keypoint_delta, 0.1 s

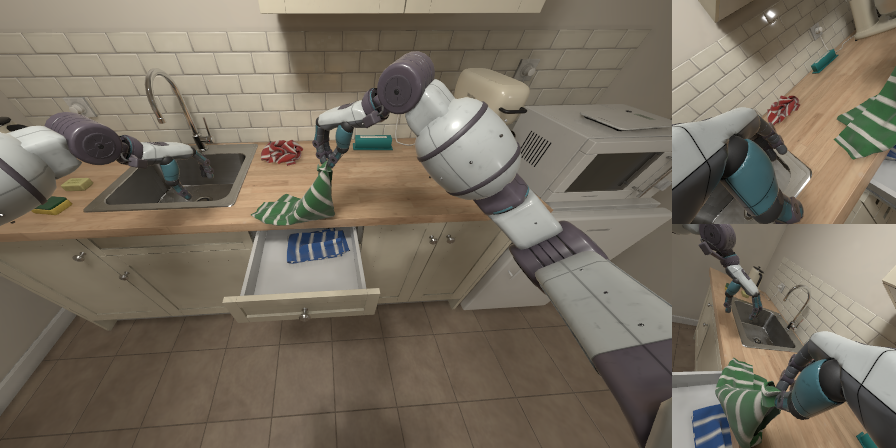R -14 299 540, -16 98 12, -78 -20 59, 0, tips 23 53 153, 30 74 154, 6 65 156. L -419 391 564, 5 98 17, -33 17 -93, 72, tips 22 -12 154, 30 -104 155, 6 -104 155. Base. Head -5 45. Camera 1447, 0 71 71, 100 0 0

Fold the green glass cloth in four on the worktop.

R509509514502501498503501498t500513495i500493498m501493497 L500500500502499504499501496t500500500i500500500m500500500 B500500500
